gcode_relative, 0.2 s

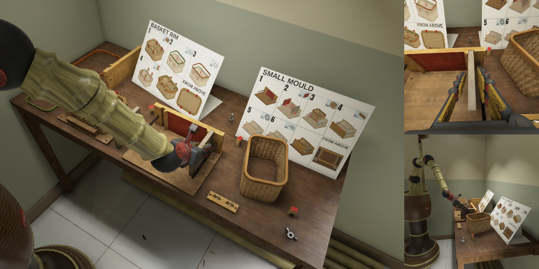R 796 -19 97, 62 43 -65, 56 -83 0, 31. Base. Camera 474 -556 869, 34 57 -75, 89 -45 6

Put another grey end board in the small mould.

G91 G1 X0.1 Y0.3 Z-0.4 A0.0 B0.0 C0.0 S37.0
